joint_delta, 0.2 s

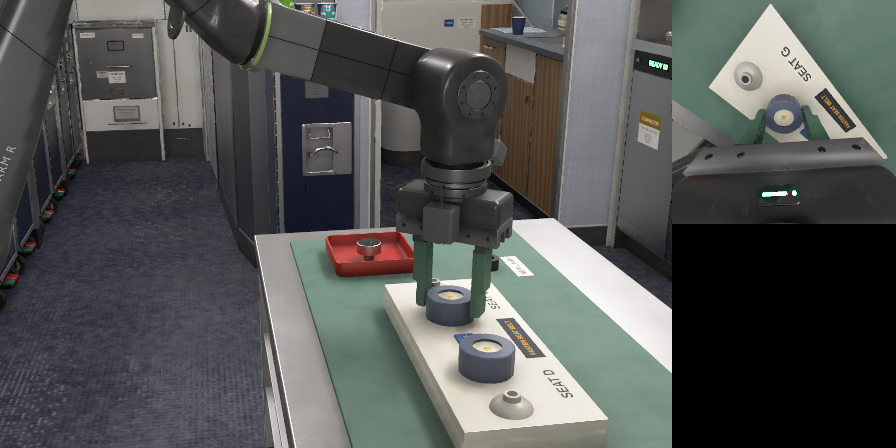R joints -30 38 69 0 73 143, 576 218 57, 0 0 -100, 92 -40 0, 51. Torso joints 366. Camera 547 -599 416, -11 94 -32, 99 11 -1

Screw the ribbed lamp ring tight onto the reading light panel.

R502501498504503515512
